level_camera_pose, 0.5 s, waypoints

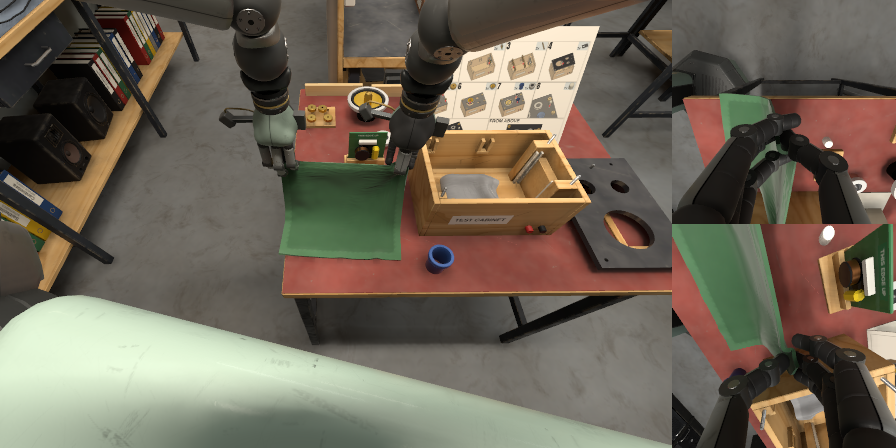R 131 452 420, -2 100 3, 24 -2 97, 0, tips 0 -2 142, 23 18 146, 0 13 150, -23 17 147. L -108 456 432, -1 100 2, 6 -2 100, 0, tips 0 3 144, 23 8 141, 0 -12 150, -23 7 142. Base. Camera 1404, 0 85 53, 100 0 0
R533613355498600503524498597000t500500500i500500500m500500500r500500500 L473614358499600502506498600000t500500500i500500500m500500500r500500500 B500500500

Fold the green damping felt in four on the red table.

R533619357501599513523487596000t500515491m500479491 L473620360500599513506487599000t500482489m500520492r500502500
